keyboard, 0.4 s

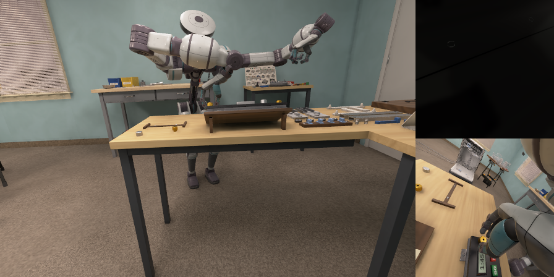R 9 147 991, -2 100 3, -93 -3 35, 22, tips 21 37 153, 34 79 154, 9 79 154. L 600 -49 1308, 0 100 1, 100 0 -2, 4, tips 25 -41 134, 26 -75 135, 9 -54 93. Base. Camera 969, -2 31 95, 100 5 0

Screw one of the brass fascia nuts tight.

R> d1 f1 q50 x1
